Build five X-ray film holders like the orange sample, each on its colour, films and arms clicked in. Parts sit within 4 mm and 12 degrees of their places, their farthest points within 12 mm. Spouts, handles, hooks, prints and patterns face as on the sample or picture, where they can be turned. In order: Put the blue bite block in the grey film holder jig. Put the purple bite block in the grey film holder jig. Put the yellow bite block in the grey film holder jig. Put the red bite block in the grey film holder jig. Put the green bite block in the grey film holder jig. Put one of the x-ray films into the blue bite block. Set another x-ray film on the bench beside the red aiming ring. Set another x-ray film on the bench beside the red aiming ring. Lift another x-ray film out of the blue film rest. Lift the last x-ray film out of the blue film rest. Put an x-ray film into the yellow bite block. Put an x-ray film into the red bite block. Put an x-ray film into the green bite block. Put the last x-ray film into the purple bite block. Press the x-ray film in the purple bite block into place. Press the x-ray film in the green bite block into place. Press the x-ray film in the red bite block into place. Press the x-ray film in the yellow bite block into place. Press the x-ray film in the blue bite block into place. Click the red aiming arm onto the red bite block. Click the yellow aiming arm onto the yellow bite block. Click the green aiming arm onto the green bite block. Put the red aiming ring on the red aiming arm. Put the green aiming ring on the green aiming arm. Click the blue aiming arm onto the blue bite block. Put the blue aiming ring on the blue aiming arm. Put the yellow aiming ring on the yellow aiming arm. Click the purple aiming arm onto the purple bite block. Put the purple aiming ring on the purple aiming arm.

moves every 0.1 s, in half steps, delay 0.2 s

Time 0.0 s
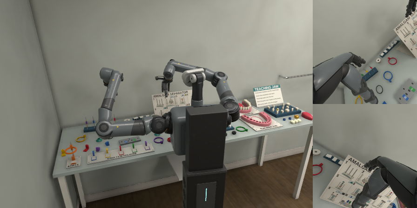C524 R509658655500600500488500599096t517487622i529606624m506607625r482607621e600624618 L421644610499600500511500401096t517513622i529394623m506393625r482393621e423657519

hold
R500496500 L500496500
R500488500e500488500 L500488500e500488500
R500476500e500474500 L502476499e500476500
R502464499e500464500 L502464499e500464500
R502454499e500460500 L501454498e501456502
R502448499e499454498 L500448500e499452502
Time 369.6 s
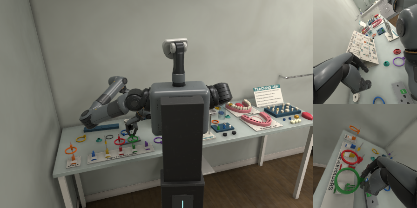C524 R449702582498600494402499519000t516534622i524556624m506545563r486543556e564655582 L449666621499600500419499442013t517474623i525433625m506456575r487459567e402645529

Rt500498500i500502500
Rt501494500i501506500m500500502r500499502
Rt502493500i501508500m500499506r500499505
Rt501496501m500498507r500499505
Ri500503501m500499507r500499505
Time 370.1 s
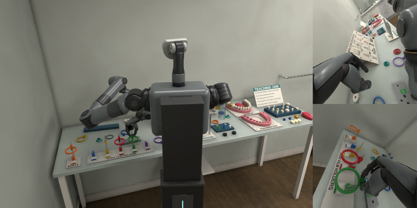C524 R449702582498600494402499519005t515530623i525560624m506545564r486542557e564655582 L448666621499600500419499442013t517474623i525433625m506456575r487459567e402645529

Ri500501501m500500506r500499505
Rr500499505
hold
hold
R502470499m500500501
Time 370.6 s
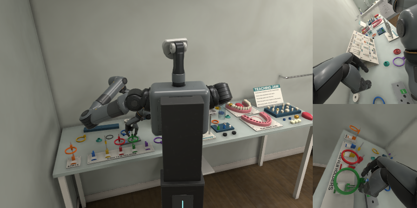C524 R449702582498600494402499519012t517526624i525566625m506543574r487540565e564655582 L448666621499600500419499442013t517474623i525433625m506456575r487459567e402645529

R504444501
R504446501e500476516
R502460499
R500466500
R500468500
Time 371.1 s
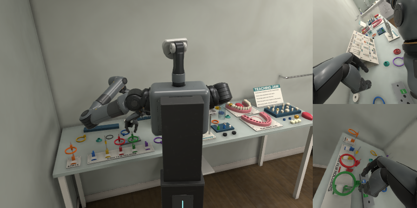C524 R450694582498600494402499519012t517526624i525566625m506543575r487540567e565652584 L448666621499600500419499442013t517474623i525433625m506456575r487459567e402645529

R501472502
R502476499
R501482498
R500486500
R498492501
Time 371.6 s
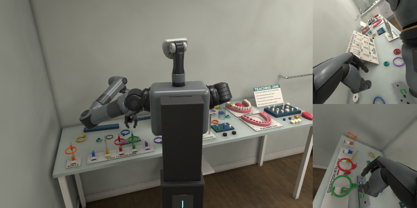C524 R450686582498600494402499519012t517526624i525566625m506543575r487540567e564649586 L448666622499600500419499442013t517474623i525433625m506456575r487459567e402645529

R500496500
R500498500
hold
hold
hold
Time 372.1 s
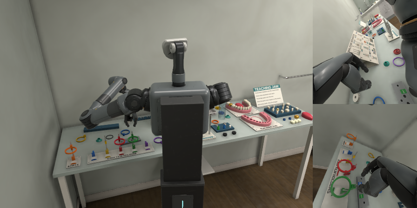C524 R450684582498600494402499519012t517526624i525566625m506543575r487540567e564648587 L448666622499600500419499442013t517474623i525433625m506456575r487459567e402645529

hold
B504500500
B515500500
B530500500
B543500500
B552500499
B555500499
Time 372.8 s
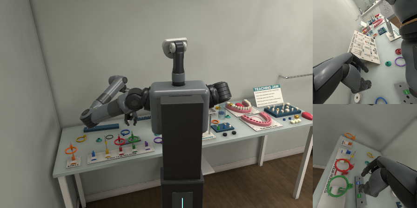C524 R450683587498600495402499519012t517526624i525566625m506543575r487540567e564648593 L448665626499600501419500442013t517474623i525433625m506456575r487459567e402645535

B553500499
B545500500
B532500500
B516500501
B504500502
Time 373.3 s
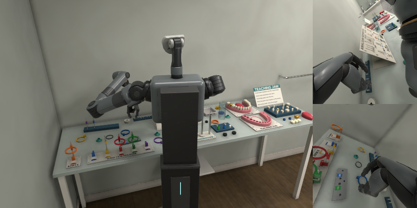C524 R450684617498600494402499519012t517526624i525566625m506543575r487540567e564648621 L449667657499600500419499442013t517474623i525433625m506456575r487459567e402645563

R501496489502500499500 B499500508
B499500515
B500500523
R497502505 L497504505 B500500530
L497502503 B500500536
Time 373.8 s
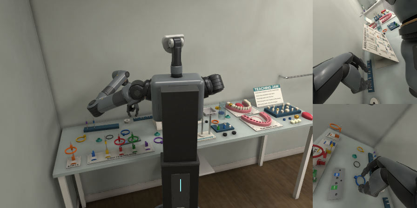C524 R449683618498600494401499517012t517526624i525566625m506543575r487540567e563648625 L447666658499600500420499440013t517474623i525433625m506456575r487459567e402645565

R499500496 B500500543
B500500548
B500500554
B500500559
B500500565
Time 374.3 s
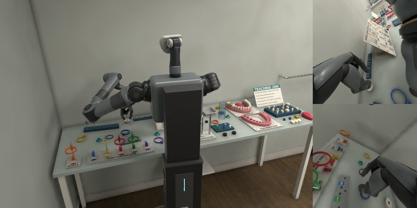C524 R438684607499600494400499503012t517526624i525566625m506543575r487540567e550648630 L430666646499600500429499429013t517474623i525433625m506456575r487459567e399645547

L499500498 B500500569
L499500496 B500500573
B500500577
B500500580
R499500498 B500500582
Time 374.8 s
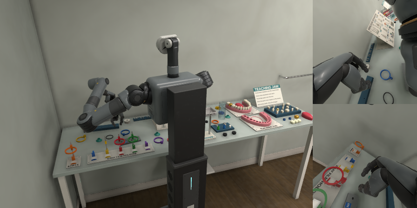C524 R424684584501600494402499478012t517526624i525566625m506543575r487540567e528648634 L407666620499600500449499414013t517474623i525433625m506456575r487459567e402645516

B500500583
B500500584
B500500585
R502498499500498500500 B500500585
B500500584
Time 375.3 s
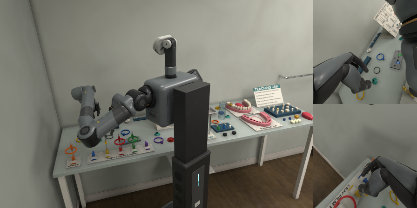C524 R416684552503600495414499450012t517526624i525566625m506543575r487540567e499648630 L389666580499600499477499403013t517474623i525433625m506456575r487459567e415645480

B500500582
B500500580
B500500578
B500500574
B500500570
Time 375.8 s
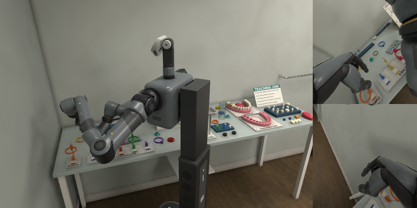C524 R418684518504600496434500425012t517526624i525566625m506543575r487540567e473648619 L384666537499600499509499400013t517474623i525433625m506456575r487459567e440645450

R501500502 B500500565
B500500560
B500500555
B500500549
B500500543
